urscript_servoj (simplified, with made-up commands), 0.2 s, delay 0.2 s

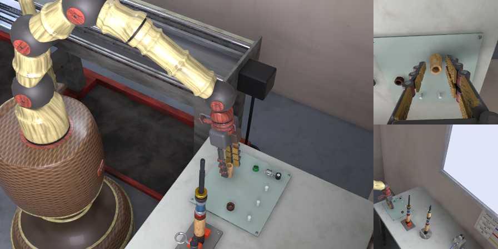R joints 5 14 29 84 -4 43 17, 672 -74 43, 16 -7 -98, 34 94 -1, 43. Torso joints 20. Camera 707 -913 1166, -13 65 -75, 98 20 0
servoj([0.0948, 0.2525, 0.4999, 1.4616, -0.0727, 0.7554, 0.3029])
rq_move(171)
set_torso([0.020])

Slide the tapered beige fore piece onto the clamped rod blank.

servoj([0.0945, 0.2565, 0.5065, 1.4643, -0.0745, 0.7399, 0.3047])
rq_move(218)
